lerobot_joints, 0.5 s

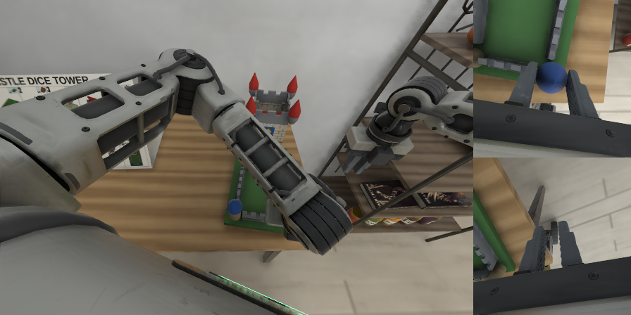R joints 81 40 -91 97 -98 85 46, 460 -171 133, 0 -1 -100, 20 -98 1, 18. L joints 82 -1 -110 117 56 -93 134, 299 -31 97, 40 8 -91, 20 -98 0, 37. Torso joints 456. Base. Head 20 53. Camera 110 26 521, 57 21 -79, 34 -94 0
{"right_j1.pos": 81.3, "right_j2.pos": 40.2, "right_j3.pos": -90.9, "right_j4.pos": 96.7, "right_j5.pos": -97.5, "right_j6.pos": 84.6, "right_j7.pos": 45.6, "right_grip.pos": 16, "left_j1.pos": 81.9, "left_j2.pos": -0.5, "left_j3.pos": -110.0, "left_j4.pos": 117.2, "left_j5.pos": 55.5, "left_j6.pos": -93.2, "left_j7.pos": 134.3, "left_grip.pos": 33, "t1.pos": 455.7, "forward.pos": 0.0, "left.pos": 0.0, "turn_left.pos": 0.0, "pan.pos": 20.0, "tilt.pos": 52.6}

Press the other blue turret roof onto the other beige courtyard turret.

{"right_j1.pos": 81.2, "right_j2.pos": 40.2, "right_j3.pos": -90.9, "right_j4.pos": 96.7, "right_j5.pos": -97.6, "right_j6.pos": 84.6, "right_j7.pos": 45.6, "right_grip.pos": 16, "left_j1.pos": 81.3, "left_j2.pos": -0.9, "left_j3.pos": -110.6, "left_j4.pos": 116.3, "left_j5.pos": 55.3, "left_j6.pos": -93.0, "left_j7.pos": 134.0, "left_grip.pos": 45, "t1.pos": 456.1, "forward.pos": -0.1, "left.pos": 0.1, "turn_left.pos": 0.0, "pan.pos": 19.9, "tilt.pos": 52.6}
